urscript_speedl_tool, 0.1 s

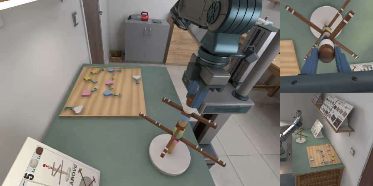R 179 264 302, -1 100 0, 9 0 -100, 31. Base. Camera 597, 5 64 77, 100 -8 0

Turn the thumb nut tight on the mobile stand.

speedl(in_tool([0.000, 0.000, 0.000, 0.01, 0.01, 2.09]), a=5)
rq_move(254)
set_base([0.000, 0.000, 0.00])
